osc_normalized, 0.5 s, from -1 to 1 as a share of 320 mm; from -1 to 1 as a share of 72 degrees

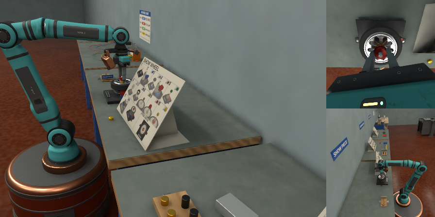R 350 217 123, 0 0 -100, 88 -48 0, 32. Base. Camera 1177 -897 535, -41 82 -40, 88 47 4

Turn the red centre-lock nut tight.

[0.000, 0.001, 0.000, 0.000, 0.000, 0.000, 0.22, 0.000, 0.000, 0.000]
